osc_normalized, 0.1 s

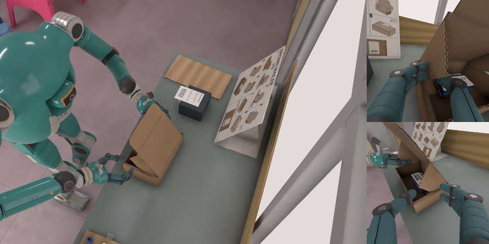R 476 -152 144, 53 72 -45, 81 -58 3, 47, tips 0 -32 145, 12 32 147, -12 32 147. L 533 97 96, 90 -39 -19, -37 -92 15, 0, tips 0 8 146, 12 -7 146, -12 -8 146. Base. Camera 813 -632 1358, -14 52 -84, 93 36 6

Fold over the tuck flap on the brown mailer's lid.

[0.005, -0.010, 0.029, -0.051, -0.001, 0.017, 0.25, 0.000, 0.000, 0.000, 0.000, 0.000, 0.000, 0.000, 0.000, 0.000, 0.000, 0.000, 0.000, 0.000, 0.000, 0.000, 1.00, 0.000, 0.000, 0.000, 0.000, 0.000, 0.000, 0.000, 0.000, 0.000, 0.000, 0.000, 0.000]
